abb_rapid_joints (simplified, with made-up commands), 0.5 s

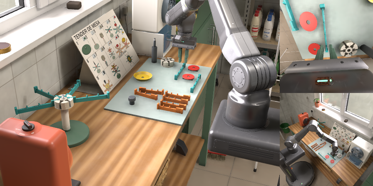R joints 46 57 70 0 53 -136, 423 -475 62, 0 0 -100, 100 0 0, 18. Torso joints 537. Base. Camera 2 1255 859, 31 -82 -49, -94 -35 1
MoveAbsJ [46.4,57.1,69.8,0.3,53.0,-136.3], v10, fine, tool0;
g_MoveTo 18.3;
Set_torso [536.9];
Set_base [0.0,0.0,0.0];

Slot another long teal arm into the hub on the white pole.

MoveAbsJ [46.5,59.5,69.9,0.3,50.3,-136.4], v60, fine, tool0;
Set_base [0.0,-0.1,0.0];
